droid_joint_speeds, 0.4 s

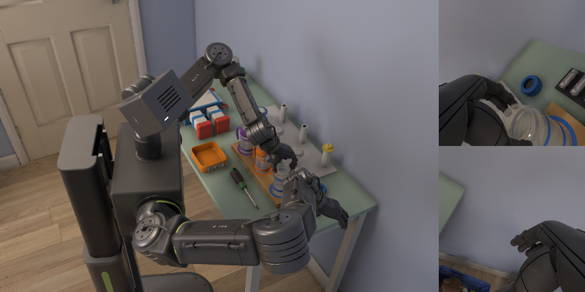R joints 125 30 -126 116 70 -58 93, 520 -85 203, 0 0 -100, 100 0 0, 80, tips 13 -7 104, 18 86 105, 3 86 105, -11 86 102, -24 85 87. L joints 115 53 -129 130 50 -67 99, 472 200 131, 0 0 -100, -98 -18 0, 39, tips 13 -13 105, 20 -65 105, 5 -64 105, -9 -35 47, -18 -35 43. Torso joints 645. Base. Camera 150 -780 1147, 8 74 -67, 100 -10 0

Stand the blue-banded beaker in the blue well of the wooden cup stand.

[0.00, 0.00, 0.00, 0.00, 0.00, 0.00, 0.00, 0.00, 0.000, 0.000, 0.000, 0.000, 0.000, 0.000, 0.000, 0.000, 0.000, 0.000, 0.000, 0.000, 0.000, 0.000, 0.000, -0.03, 0.00, 0.00, -0.01, -0.03, 0.01, 0.01, 0.69, 0.000, 0.000, 0.000, 0.000, 0.000, 0.000, 0.000, 0.000, 0.000, 0.000, 0.000, 0.000, 0.000, 0.000, 0.000, 0.000, 0.000, 0.000, 0.000]
